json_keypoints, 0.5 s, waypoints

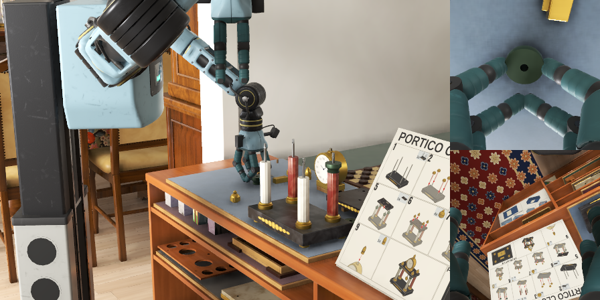R 269 -230 424, 0 0 -100, 0 100 0, 112, tips 19 -66 131, 19 66 131, -19 66 131, -19 -66 131. L 310 456 32, 0 -1 -100, 59 -81 0, 26, tips 18 20 130, 19 -22 131, -19 -6 124, -19 5 124. Base. Camera 276 -1463 603, -2 97 -25, 100 1 -2
{"right": {"points": [268.8, -230.2, 544.1, 268.5, -296.2, 424.2, 268.5, -164.5, 424.0], "thumb": [18.6, -65.9, 131.1], "index": [18.6, 65.7, 131.2], "middle": [-18.6, 65.7, 131.2], "ring": [-18.6, -65.7, 131.2]}, "left": {"points": [310.0, 456.6, 152.4, 323.3, 437.4, 32.4, 296.3, 474.5, 32.3], "thumb": [18.5, 20.2, 129.6], "index": [18.6, -21.8, 130.5], "middle": [-18.6, -5.6, 124.4], "ring": [-18.6, 4.8, 124.2]}, "base": [0.0, 0.0, 0.000]}

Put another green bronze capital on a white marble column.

{"right": {"points": [268.5, -231.2, 544.0, 268.4, -297.1, 424.0, 268.5, -165.4, 424.0]}, "left": {"points": [309.9, 456.6, 170.4, 318.9, 443.5, 50.4, 300.8, 468.4, 50.3], "thumb": [18.5, 8.3, 126.6], "index": [18.6, -0.9, 123.6], "middle": [-18.6, -2.9, 125.1], "ring": [-18.6, 2.2, 124.9]}, "base": [-0.1, -0.1, 0.000]}
